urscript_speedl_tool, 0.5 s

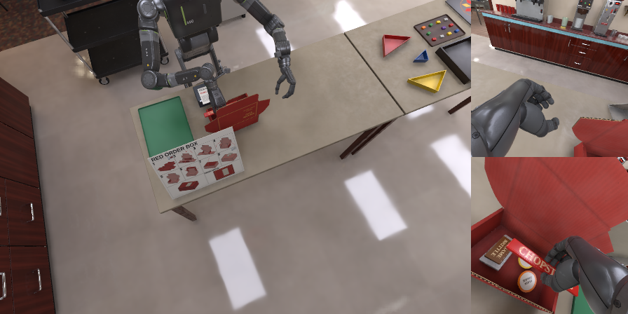R -116 1179 733, 0 100 0, 42 0 -91, 21, tips 15 29 124, 21 65 125, 4 65 125, -12 64 122, -28 63 109. L 203 1104 763, -42 71 -57, -80 0 59, 28, tips 15 -25 124, 21 -68 125, 4 -68 125, -12 -68 121, -28 -71 109. Base. Camera 1309, -3 94 35, 100 3 0

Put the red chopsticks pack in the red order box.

speedl(in_tool([0.102, 0.014, 0.135, 0.00, 0.00, 0.00]), a=5) # right
rq_move(238) # right
set_thumb([0.000, 0.000, 0.000]) # right
set_index([0.000, 0.000, 0.000]) # right
set_middle([0.000, 0.000, 0.000]) # right
set_ring([0.000, 0.000, 0.000]) # right
set_little([0.000, 0.000, 0.000]) # right
speedl(in_tool([0.000, 0.000, 0.000, 0.00, 0.00, 0.00]), a=5) # left
rq_move(181) # left
set_thumb([0.000, 0.000, 0.000]) # left
set_index([0.000, 0.000, 0.000]) # left
set_middle([0.000, 0.000, 0.000]) # left
set_ring([0.000, 0.000, 0.000]) # left
set_little([0.000, 0.000, 0.000]) # left
set_base([0.000, 0.000, 0.000])
